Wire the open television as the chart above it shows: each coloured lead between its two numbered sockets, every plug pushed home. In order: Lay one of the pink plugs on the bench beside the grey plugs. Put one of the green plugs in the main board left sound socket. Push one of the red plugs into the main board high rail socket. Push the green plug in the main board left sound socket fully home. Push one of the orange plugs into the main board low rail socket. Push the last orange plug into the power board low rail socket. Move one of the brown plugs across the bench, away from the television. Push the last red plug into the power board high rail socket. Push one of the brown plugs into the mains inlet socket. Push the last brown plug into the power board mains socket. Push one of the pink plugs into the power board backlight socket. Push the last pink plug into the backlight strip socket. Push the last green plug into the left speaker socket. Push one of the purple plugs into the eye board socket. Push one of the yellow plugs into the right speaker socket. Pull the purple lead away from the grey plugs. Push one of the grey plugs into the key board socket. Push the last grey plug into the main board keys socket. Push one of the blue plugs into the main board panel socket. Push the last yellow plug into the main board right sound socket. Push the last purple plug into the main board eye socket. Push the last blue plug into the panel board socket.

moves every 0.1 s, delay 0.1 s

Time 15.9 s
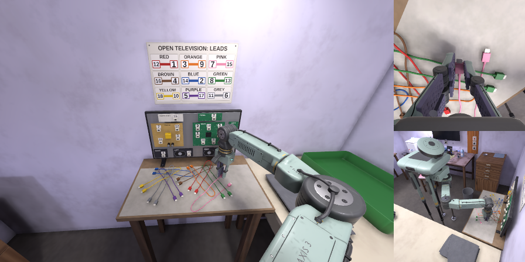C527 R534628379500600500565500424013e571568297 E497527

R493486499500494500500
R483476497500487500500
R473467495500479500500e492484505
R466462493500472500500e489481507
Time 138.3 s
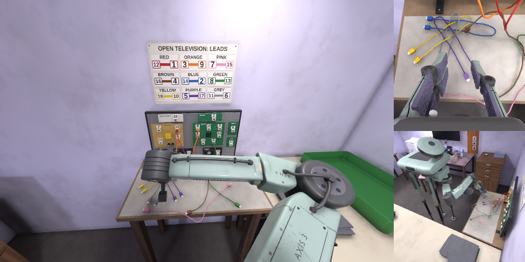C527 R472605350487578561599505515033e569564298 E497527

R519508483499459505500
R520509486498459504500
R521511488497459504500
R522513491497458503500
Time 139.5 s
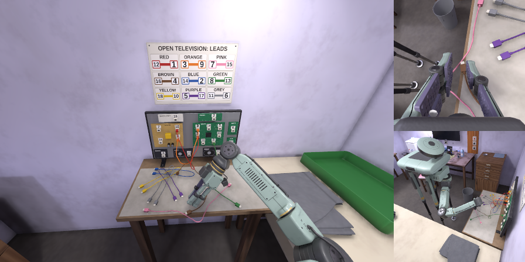C527 R497621338441575469477521595022e577608284 E497527

R501505500
hold
R500500500
hold
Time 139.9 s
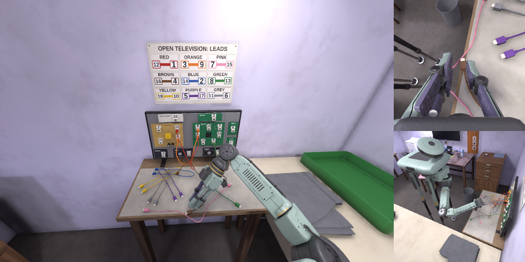C527 R497624338442575467474521594022e576609285 E497527

R498504500500497500500
R497511499500493500500e497498507
R495518499500490500500e498493508
R495522499500490500500e497494508
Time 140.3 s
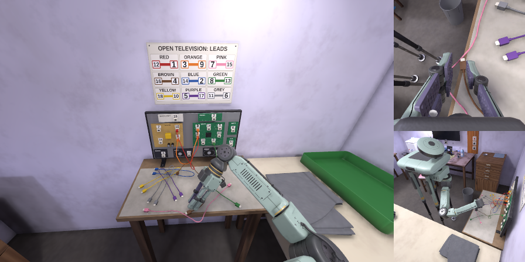C527 R497627337445575464468521592022e576609286 E497527

R496519499500493500500e497500505
R497513499
R499507499
hold
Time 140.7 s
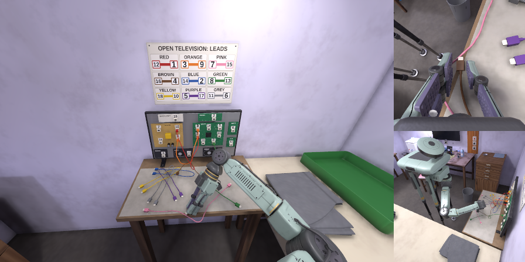C527 R495634337448575459461522589022e575608288 E497527

hold
R500500500500500500478
hold
hold
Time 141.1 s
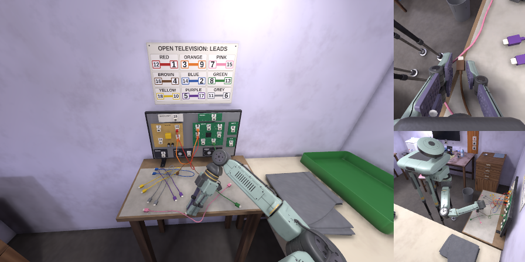C527 R495634337448575459461521589019e575609288 E497527

hold
hold
hold
R500500500
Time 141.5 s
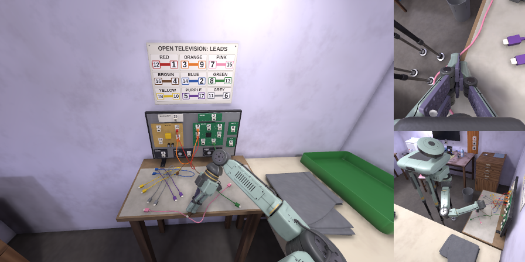C527 R495634337448575459461522589000e575609288 E497527

R501494501
R503486502
R504482502
R504481502
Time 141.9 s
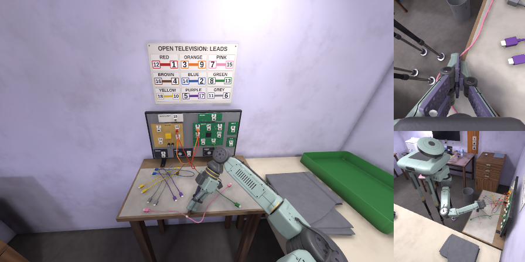C527 R496631337448575459461521589000e575608289 E497527

R503486501
hold
hold
R500500500500500500522
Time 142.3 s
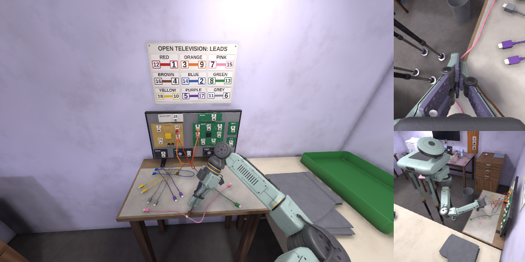C527 R497626338448575459461521589000e575605289 E497527

hold
hold
hold
hold
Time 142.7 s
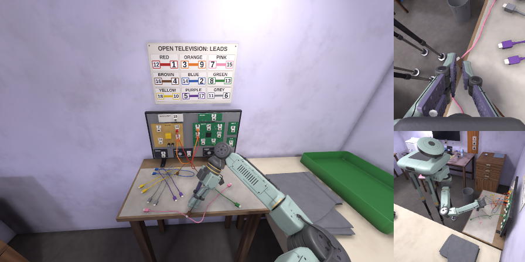C527 R497626338448575459461521589013e575605289 E497527

hold
hold
R499500500501497500500e501491502
R498499500502492501500e500482507
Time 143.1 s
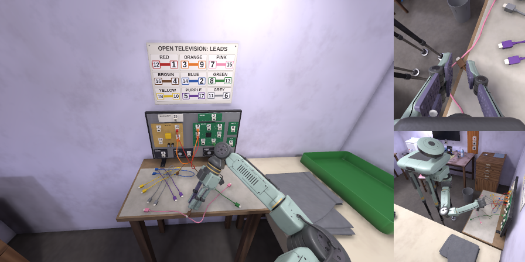C527 R497626338448575459460521589022e575605289 E497527

R497497499503484502500e496478514
R496496498504475503500e492467521
R495495498505471503500e489464523
R494495498505471503500
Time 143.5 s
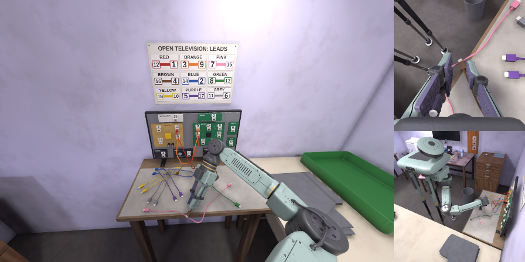C527 R495625337459576450436516576022e574595295 E497527

R495497499504477503500e489473518
R497500499502485503500e492473511
R500500499501493501500
hold
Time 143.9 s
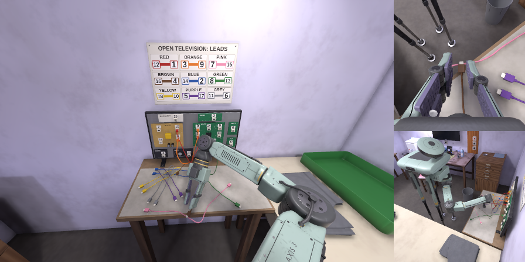C527 R494624337471577443417510555022e569584302 E497527

hold
hold
R499506500500498498500
R498514499500497497500
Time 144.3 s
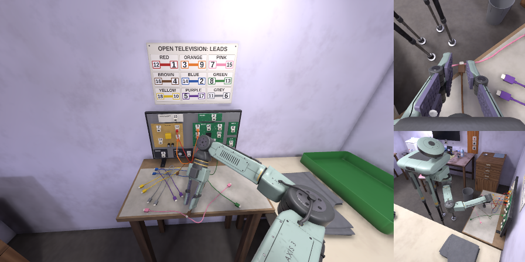C527 R494624337472577443416510554022e569583303 E497527

R498520499500496496500e494501507
R498522498500497496500e495496506
R498517499e496491504
R499511499e498492502
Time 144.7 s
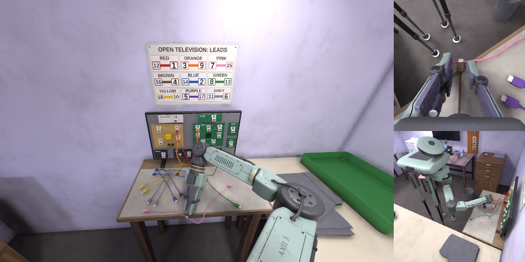C527 R493634336479578441414514549022e566585305 E497527

R500505500501500500500e499495501
hold
hold
R501501500500500500500
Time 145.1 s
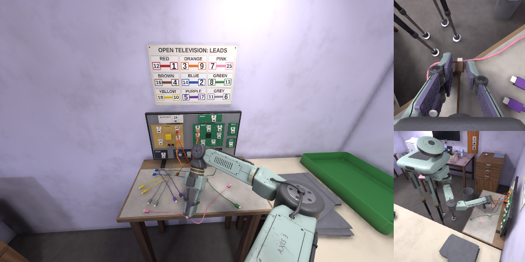C527 R493636336479578442414514549022e566583305 E497527

R501500500500500500478
hold
hold
hold
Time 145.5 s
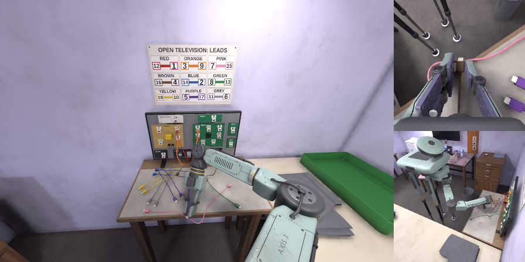C527 R493636336479578441414514549014e566583305 E497527

hold
hold
R500499501
R501492503
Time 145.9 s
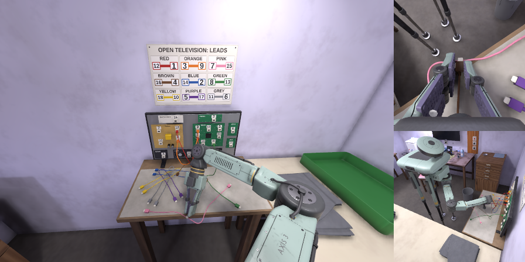C527 R493636336479578441414514549013e566583305 E497527

R503485505
R504481507
R504483507
R502488505
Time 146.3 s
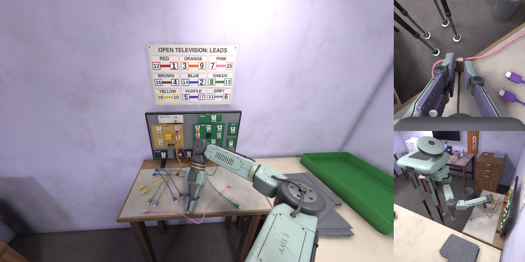C527 R494630338479579442414514549013e566581306 E497527

Re499495500
hold
hold
hold
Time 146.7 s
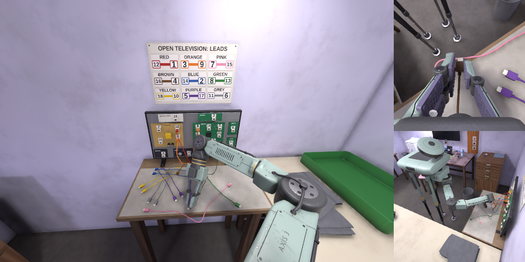C527 R494626339479578442414514549013e565577306 E497527

R504495502500505500500
R509488505500511500500
R517478508500519500500e516488479
R523471511500527500500e521484470
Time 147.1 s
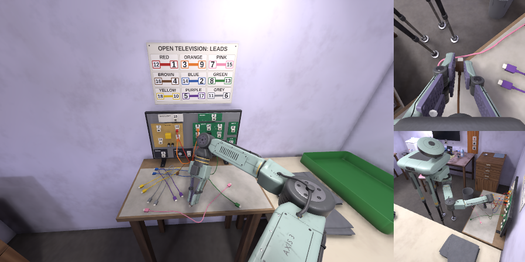C527 R497623340473579444420514558013e567576304 E497527

R529466514500532500500e524482462
R533465515500534501500e522482461
R535466515500535501500e520482459
R535468515499535500500e516483460
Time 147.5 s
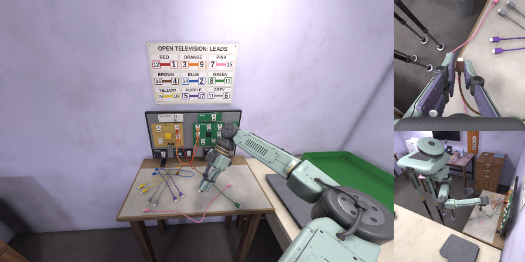C527 R510609346451579463455514588013e576569289 E497527

R536469515499534500500e513483460
R536469515500535500500e512489462
R536470514500534500500e511496464
R537471513500534500500e508494465
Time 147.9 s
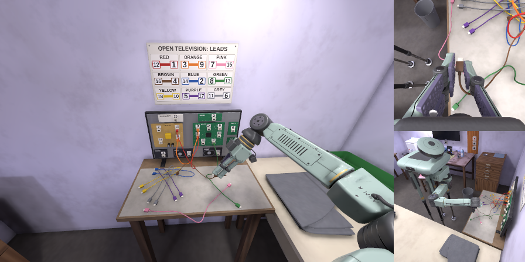C527 R525595352439578492505514599013e582562273 E497527

R538473511500533500500e507497467
R535475509500531500500e505496471
R526482507500523500500e502493478
R516488505500515500500e499490485
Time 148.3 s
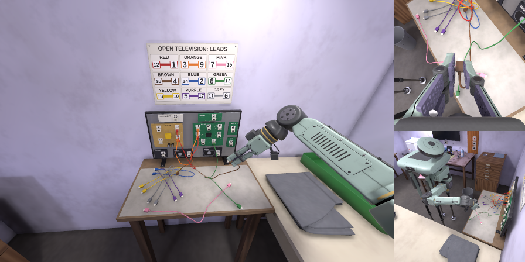C527 R540584357441578520549515586013e585561259 E497527

R508495502500507500500e499495493
hold
R500500500
hold
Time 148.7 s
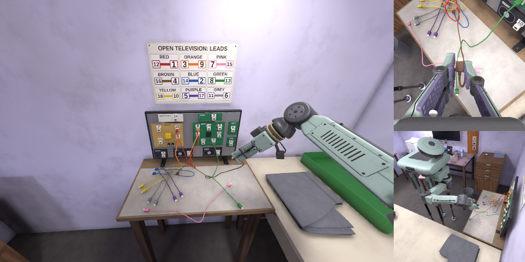C527 R543582358443578525557515581013e585558255 E497527

hold
hold
hold
hold
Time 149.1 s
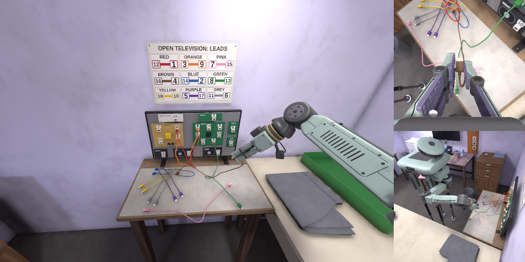C527 R543582358443578525556515581013e585558255 E497527

hold
hold
hold
hold
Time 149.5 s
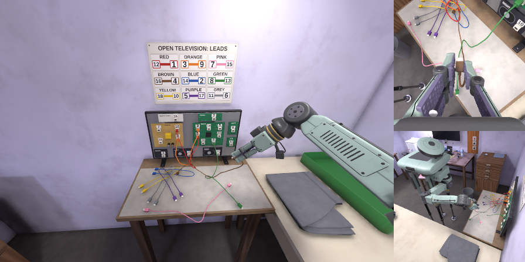C527 R543582358443578525556515581013e585558255 E497527

hold
hold
hold
hold
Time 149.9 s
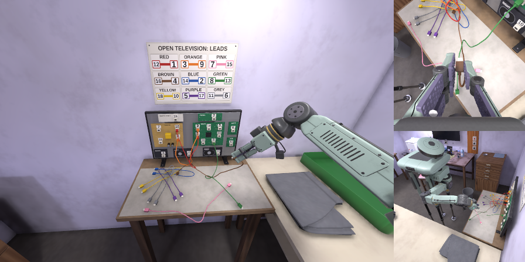C527 R543582358443578525556515581013e585558255 E497527

hold
hold
hold
R503495498500504500500e502504495
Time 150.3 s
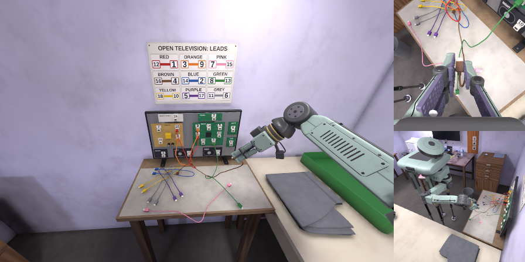C527 R543582358443578525556515581013e585558255 E497527

R506489495500510500500e503505488
R510479491500518500500
R513472487500524500500e498488467
R515468486500526499500e496487465
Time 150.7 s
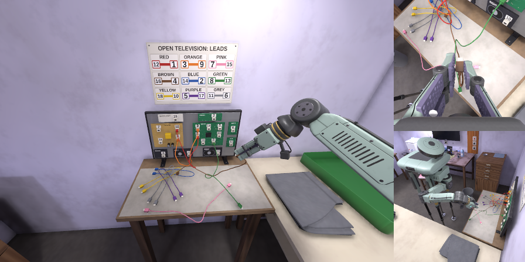C527 R546576355449578536571515569013e585558250 E497527

R514470486500525500500e496490470
R511477490500520500500e497495480
R507485494500513500500e498497488
R503493497500506500500
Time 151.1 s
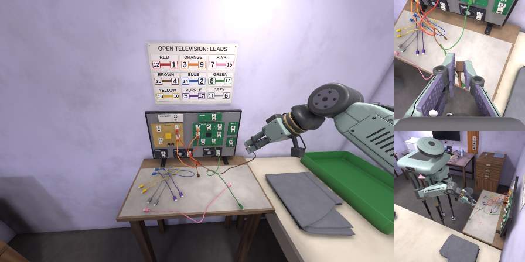C527 R551564350464578551590514542013e584554238 E497527

R501497499
hold
hold
hold
